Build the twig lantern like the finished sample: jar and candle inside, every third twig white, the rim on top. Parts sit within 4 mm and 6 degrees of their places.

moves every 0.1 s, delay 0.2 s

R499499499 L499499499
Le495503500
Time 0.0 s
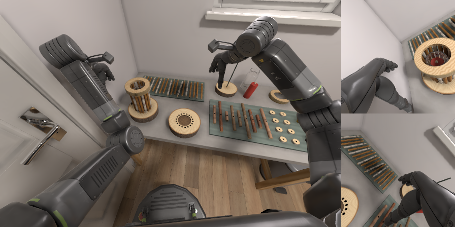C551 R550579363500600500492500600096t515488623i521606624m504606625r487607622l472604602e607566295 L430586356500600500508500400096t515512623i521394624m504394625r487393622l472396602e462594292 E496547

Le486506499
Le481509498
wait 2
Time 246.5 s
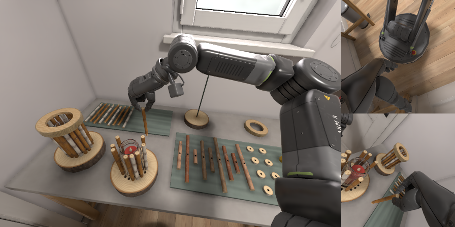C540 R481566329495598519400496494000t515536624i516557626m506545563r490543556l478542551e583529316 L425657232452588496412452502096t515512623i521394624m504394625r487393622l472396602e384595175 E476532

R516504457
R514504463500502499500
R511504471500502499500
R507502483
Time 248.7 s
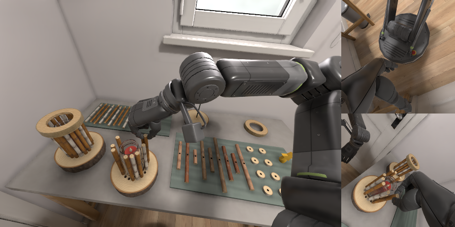C540 R486570304494599515400494498000t515536624i516557626m506545563r490543556l478542551e590526312 L425657232452588496412452502096t515512623i521394624m504394625r487393622l472396602e384596175 E476532

hold
hold
hold
R501500500
R501501500
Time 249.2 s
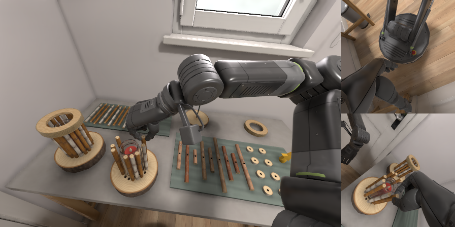C540 R485570303493599514400493498000t515536624i516557626m506545563r490543556l478542551e589526312 L425657232452588496412452502096t515512623i521394624m504394625r487393622l472396602e384596175 E476532

R501502500
R501503500
R501503500
R500503499
hold
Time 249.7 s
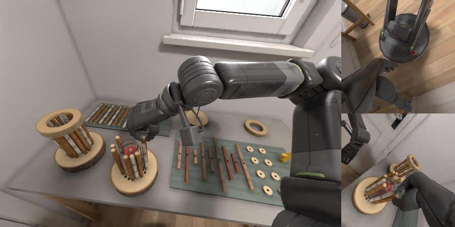C540 R485571303493599514400493498000t515536624i516557626m506545563r490543556l478542551e589526312 L425657232452588496412452502096t515512623i521394624m504394625r487393622l472396602e384596175 E476532

hold
R501499500
hold
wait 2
R500503500
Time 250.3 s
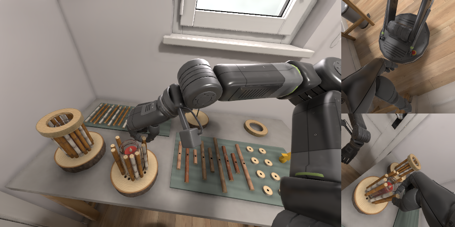C540 R485572303493599514400493498000t515536624i516557626m506545563r490543556l478542551e589527313 L425657232452588496412452502096t515512623i521394624m504394625r487393622l472396602e384596175 E476532

R500505500t502512496l500500499
R501506500
R501503500t502509498i502491497
Rt500503499i500497499l500500501
R500500500t499500500i500501500
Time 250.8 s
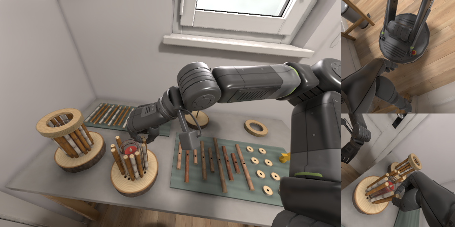C540 R485574303493599514400494498001t516536624i516557626m506545563r490543556l478542551e589528313 L425657232452588496412452502096t515512623i521394624m504394625r487393622l472396602e384596175 E476532

Rt499499500i499501500
Rt500498500i500502500
Rt500497500i499502500
Rt501496500i500504500
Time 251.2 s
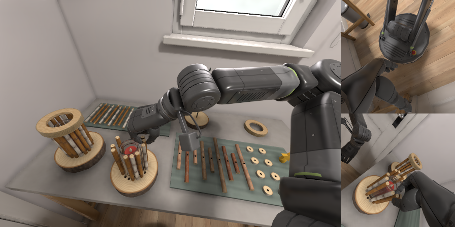C540 R485574303493599514400494498003t515534625i516559626m506545563r489543556l477542552e589528313 L425657232452588496412452502096t515512623i521394624m504394625r487393622l472396602e384596175 E476532

Rt500498500m500500502r500499502l501500501
Rm500499505r501497503l501498503
Ri500500499m500497506r500498506l502497504
R500498499m500499507r500499504l501498505
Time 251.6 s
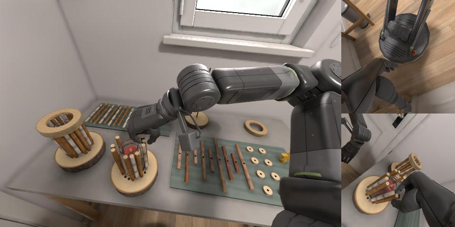C540 R485574303493599514400493498008t516531625i516563626m506545563r490542557l478542552e589528313 L425657232452588496412452502096t515512623i521394624m504394625r487393622l472396602e384596175 E476532

R501490499t500501500r500500503
R500482501m500501504r500500502l500500503
R496479506r500500502
R491483514499501499500m500500502r500500502l500500502
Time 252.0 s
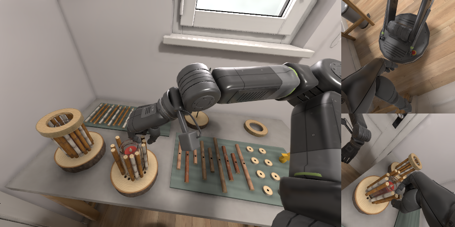C540 R485572303493599514400493498007t515531625i516562625m507543571r490540562l479539557e589527313 L425657232452588496412452502096t515512623i521394624m504394625r487393622l472396602e384596175 E476532

R482491527498502499500m500500502r500500502e483496507
R475500538497502499500r500500502e477500511
R472508543497502499500e472503513
R472515543497502499500r500500501e471508514
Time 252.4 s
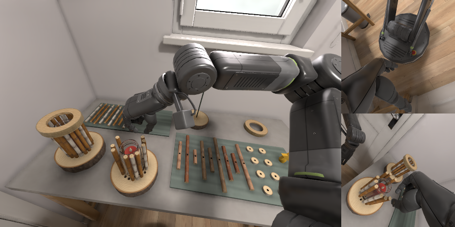C540 R480567310494599513400494500006t515531625i516562625m507543573r490540565l478539559e582525315 L425657232452588496412452502096t515512623i521394624m504394625r487393622l472396602e384596175 E476532

R474522541498502499500e470512514
R475528539498502499500e470516515
R475531538498502499500e469519513
R476532537498502499500e470519511
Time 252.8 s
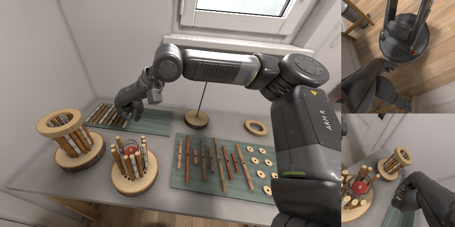C540 R469574327497600508400497502006t515531625i516562625m507543574r490540566l478539559e571530321 L425657232452588496412452502096t515512623i521394624m504394625r487393622l472396602e384596175 E476532

R476532537498502500500e468521510
R476531537498502500500e467521508
R476532537497502499500
R477531536
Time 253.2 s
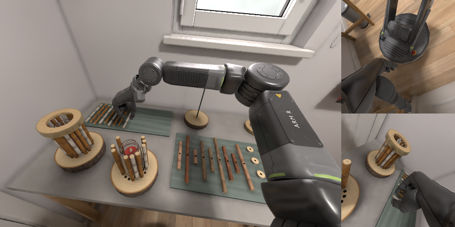C540 R459587342498600504400498505006t515531625i516562625m507543574r490540566l478539559e558538325 L425657232452588496412452502096t515512623i521394624m504394625r487393622l472396602e384596175 E476532

R479532533498501500500
R482534529498502500500
R488531519
R495526509e487514499
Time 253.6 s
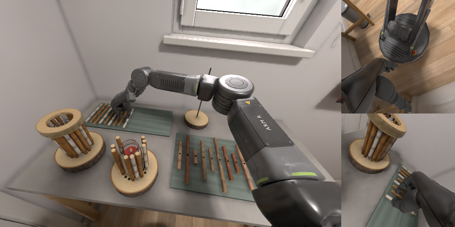C540 R449600356500600500400500507006t515531625i516562625m507543574r490540566l478539559e543549326 L425657232452588496412452502096t515512623i521394624m504394625r487393622l472396602e384596175 E476532

R500514502
hold
R501499499
hold
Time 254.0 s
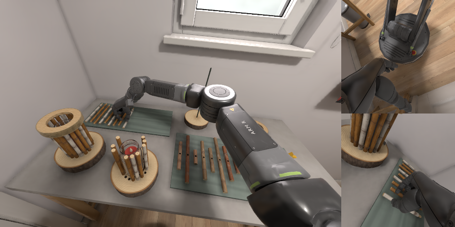C540 R447609360500600499400500508006t515531625i516562625m507543574r490540566l478539559e540553325 L426657232452588496412452502096t515512623i521394624m504394625r487393622l472396602e384596175 E476532

hold
hold
hold
R502497499
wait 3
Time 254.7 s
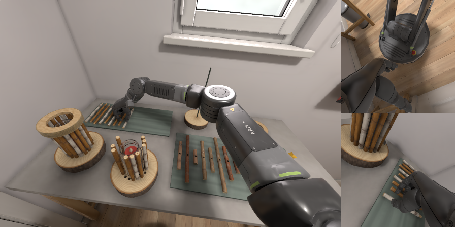C540 R447609360500600500400500508006t515531625i516562625m507543574r490540566l478539559e540553325 L425657232452588496412452502096t515512623i521394624m504394625r487393622l472396602e384596175 E476532

R501507497
R501514495
R501515494
R501509497
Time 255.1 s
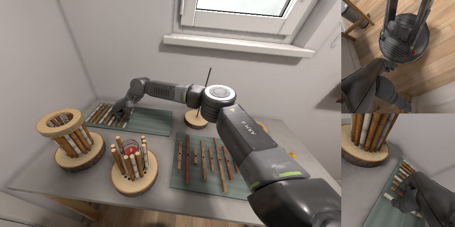C540 R447612359500600500400500508006t515531625i516562625m507543574r490540566l478539559e540554325 L425657232452588496412452502096t515512623i521394624m504394625r487393622l472396602e384596175 E476532

R501505498
hold
hold
Rt500504499i500499500
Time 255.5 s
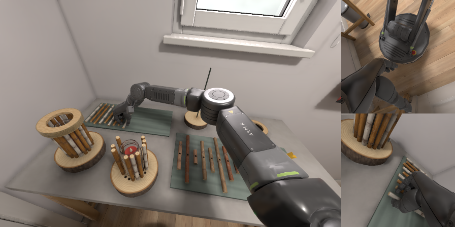C540 R447615358500600500400500508006t515531625i516562625m507543574r490540566l478539559e541556325 L426657232452588496412452502096t515512623i521394624m504394625r487393622l472396602e384596175 E476532

Rt500506499i500496500
hold
Ri500496500
Rt499503500i500496500
Rt500499500i500501500
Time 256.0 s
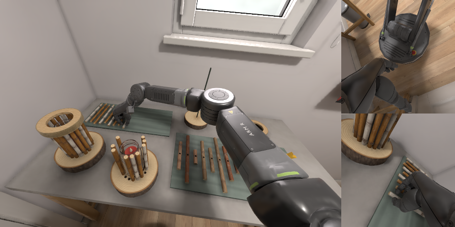C540 R447615358500600500400500508000t516537624i516559625m507543574r490540566l478539559e541556325 L425657232452588496412452502096t515512623i521394624m504394625r487393622l472396602e384596175 E476532

Rt500502499i500497499m500500499r500500499l501500499
Rm500500497r500500498l501500498
R501500499t500503499i501496499r500500497
R501499493m500500497l500500498
R501499487t500502500m500500498r500501498l500501498
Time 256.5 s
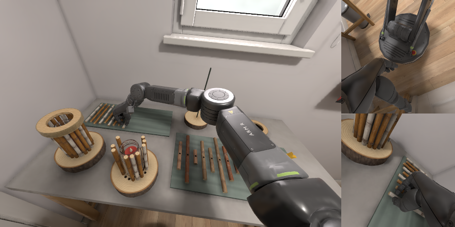C540 R447615358500600500400500508000t515537624i516558625m507543573r490540565l479539559e540556325 L425657232452588496412452502096t515512623i521394624m504394625r487393622l472396602e384596175 E476532

R500499484
R500500485m500500499
R500500489r500500499
R501500493i500499500
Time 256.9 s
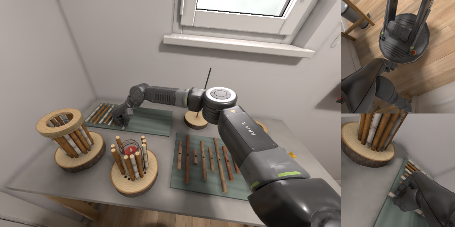C540 R447615353500600500400500508000t515538624i516556625m507544570r490541562l479540556e542554326 L425657232452588496412452502096t515512623i521394624m504394625r487393622l472396602e384596175 E476532

Rt500501500
R501500499t500499500i500501500r500500501
Rt500498500i500501500
Rt500497500i500502500
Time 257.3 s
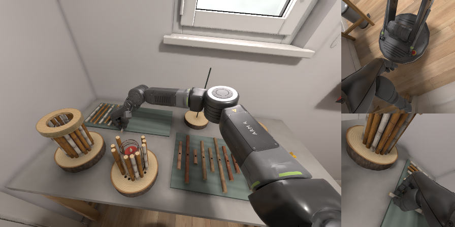C540 R446615351500600500400500508000t514537624i516557625m507544570r490541562l479540556e543554326 L425657232452588496412452502096t515512623i521394624m504394625r487393622l472396602e384596175 E476532

Rt501497500i500503500
Rt501497500i500503500
hold
R501498499m500500501l500500501
R501498494t500498500i499501500m500500502r500500502l500500502
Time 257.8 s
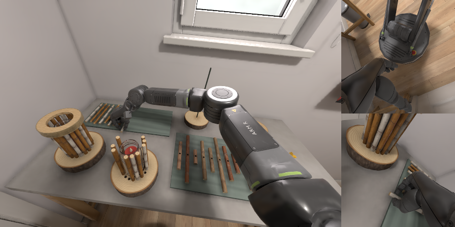C540 R447615351500600500400500508003t515534624i516560625m507544570r490541562l479540556e543554326 L426657232452588496412452502096t515512623i521394624m504394625r487393622l472396602e384596175 E476532

R501498489i499501500l500499502e502493500
R501500491i499501500m500500502r500500502l500499502
R500502496m500500502r500500502
R501504499i500501500m499500502l500500501
